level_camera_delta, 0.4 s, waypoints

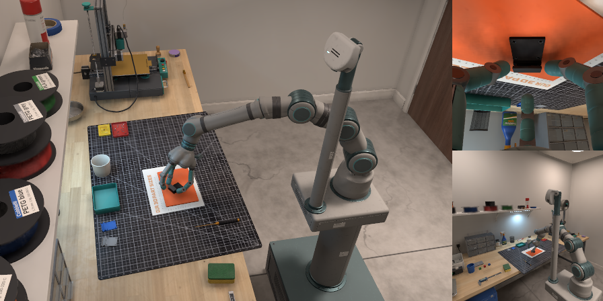R -177 1337 1350, -36 86 -36, 30 -26 -92, 57, tips 0 -39 179, 33 19 179, -33 19 179. Camera 1379, 3 64 76, 100 -4 0

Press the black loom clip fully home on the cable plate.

R500501500500500500489t500506500i495497500m504498500
